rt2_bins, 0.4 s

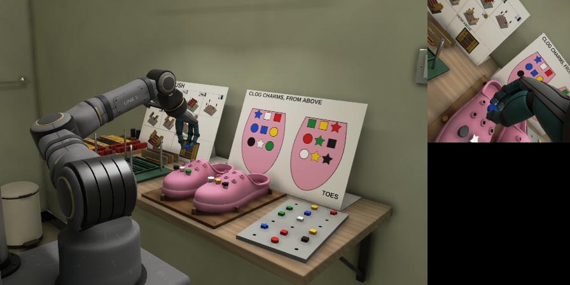R 515 290 136, 0 -1 -100, 100 0 0, 11, tips 13 26 105, 20 50 106, 5 49 105. Base. Camera -238 -530 420, 71 67 -24, 69 -72 3

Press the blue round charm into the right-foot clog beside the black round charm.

0 128 129 117 129 127 128 255 128 128 128 128 128 128 128 128 128 128 128 128
